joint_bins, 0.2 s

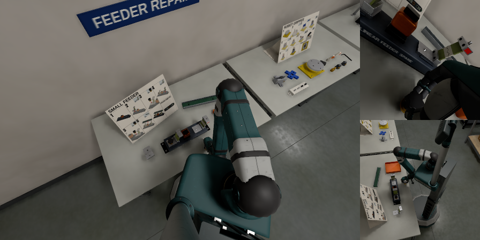R joints -21 87 130 -74 -8, 309 109 888, 4 -7 -100, 89 46 0, 30, tips 15 22 124, 21 66 125, 4 66 125. Torso joints 936. Base. Head 19 65. Camera -2 193 1866, 41 14 -90, 32 -95 0

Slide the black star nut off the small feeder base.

128 130 126 128 128 40 128 128 128 128 128 128 128 128 128 128 128 128 128 128 128
